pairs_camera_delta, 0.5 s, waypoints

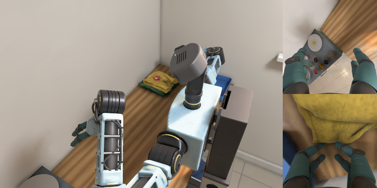R 280 -126 1640, 4 77 63, -65 -46 60, 24, tips 19 -20 131, 19 20 131, -19 20 131, -19 -20 131. L -160 157 745, -35 61 71, 93 15 33, 112, tips 19 66 131, 19 -66 131, -19 -66 131, -19 67 131. Base. Camera 987, -4 -77 -63

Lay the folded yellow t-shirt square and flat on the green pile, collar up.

R: position x=+0 y=+17 z=+11 rotation rx=-0.1 ry=+2.3 rz=+1.8 grip=+1 thumb thumb_x=+0 thumb_y=+0 thumb_z=+0 index index_x=+0 index_y=+0 index_z=+0 middle middle_x=+0 middle_y=+0 middle_z=+0 ring ring_x=+0 ring_y=+0 ring_z=+0 | L: rotation rx=+0.1 ry=+0.0 rz=+0.0 thumb thumb_x=+0 thumb_y=+0 thumb_z=+0 index index_x=+0 index_y=+0 index_z=+0 middle middle_x=+0 middle_y=+1 middle_z=+0 ring ring_x=+0 ring_y=+0 ring_z=+0 | base forward=+0 left=+0 turn_left=+0.0
